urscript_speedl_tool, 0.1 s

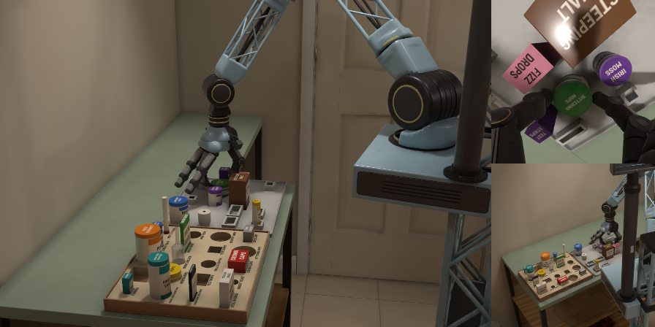R -81 666 1666, 0 100 0, -81 0 -58, 56, tips 0 -41 176, 30 124 157, 0 38 178, -30 125 157. Camera 717, 0 34 94, 100 1 0

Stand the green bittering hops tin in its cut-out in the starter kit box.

speedl(in_tool([0.000, 0.000, 0.000, 0.00, 0.00, 0.00]), a=5)
rq_move(189)
set_thumb([0.000, 0.060, -0.010])
set_index([0.000, -0.030, 0.029])
set_middle([0.000, -0.071, -0.009])
set_ring([0.000, -0.021, 0.017])
